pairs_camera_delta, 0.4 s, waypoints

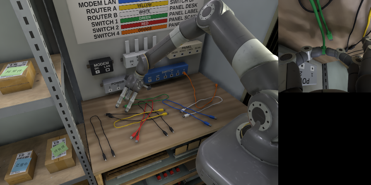R -80 36 1067, -43 73 54, -17 52 -84, 7, tips 0 -18 158, 30 102 173, 0 12 160, -30 101 173. Base. Camera 711, -4 -81 -59

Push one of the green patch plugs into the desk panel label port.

position x=+2 y=+3 z=-2 rotation rx=-0.4 ry=-0.2 rz=-0.6 grip=-7 thumb thumb_x=+0 thumb_y=+11 thumb_z=-6 index index_x=+0 index_y=-7 index_z=+3 middle middle_x=+0 middle_y=-16 middle_z=-9 ring ring_x=+0 ring_y=-8 ring_z=+3 | base forward=+0 left=+0 turn_left=+0.0
